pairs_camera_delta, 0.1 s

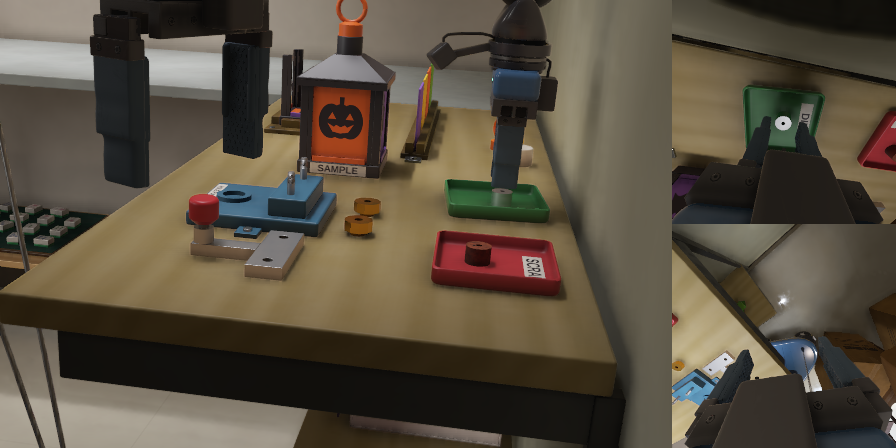R -93 -47 532, -5 95 31, -56 23 -80, 94. L 198 -61 993, -5 95 31, -16 30 -94, 37. Camera 280, 5 -95 -31

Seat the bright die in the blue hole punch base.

R: position x=+0 y=+0 z=+0 | L: position x=+0 y=+6 z=+1
